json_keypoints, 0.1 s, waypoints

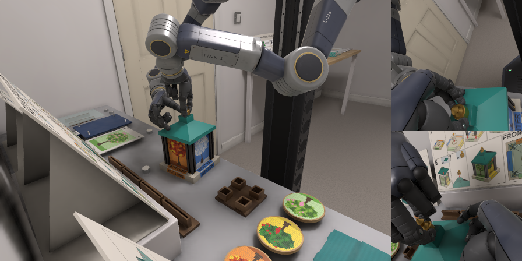R 385 -125 927, -10 88 -47, 99 11 0, 54, tips 18 0 124, 16 94 125, 7 44 73, -10 41 65, -22 39 58. L 380 -90 969, 0 0 -100, 78 62 0, 16, tips 16 -30 124, 24 -61 125, 6 -61 125, -10 -41 57, -21 -40 52. Base. Camera 814 391 1204, -63 -65 -42, -69 72 -6
{"right": {"points": [396.2, -230.8, 982.5, 347.9, -129.1, 926.7, 421.7, -121.2, 926.5], "thumb": [18.1, -0.5, 124.5], "index": [16.1, 93.9, 125.3], "middle": [6.6, 43.6, 73.2], "ring": [-10.1, 40.6, 64.5], "little": [-21.6, 39.4, 58.4]}, "left": {"points": [379.8, -89.9, 1088.9, 394.0, -79.1, 968.9, 365.7, -101.7, 969.0], "thumb": [15.6, -29.7, 123.6], "index": [24.3, -61.2, 124.8], "middle": [6.3, -60.7, 124.5], "ring": [-9.7, -41.1, 56.9], "little": [-21.3, -40.2, 51.8]}, "base": [0.0, 0.0, 0.000]}

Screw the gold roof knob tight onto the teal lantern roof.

{"right": {"points": [396.0, -231.4, 981.1, 348.7, -130.0, 924.9, 420.1, -122.3, 924.7], "thumb": [15.4, 0.3, 124.5], "index": [15.2, 93.1, 125.3], "middle": [6.6, 43.7, 73.3], "ring": [-10.1, 40.5, 64.6], "little": [-21.4, 39.4, 56.8]}, "left": {"points": [380.2, -90.7, 1089.6, 390.2, -85.8, 969.7, 369.9, -94.2, 969.6], "thumb": [15.6, -41.7, 119.8], "index": [22.7, -53.6, 122.4], "middle": [5.9, -54.5, 122.1], "ring": [-9.6, -41.2, 56.7], "little": [-21.2, -41.0, 51.2]}, "base": [0.7, -0.8, 0.000]}
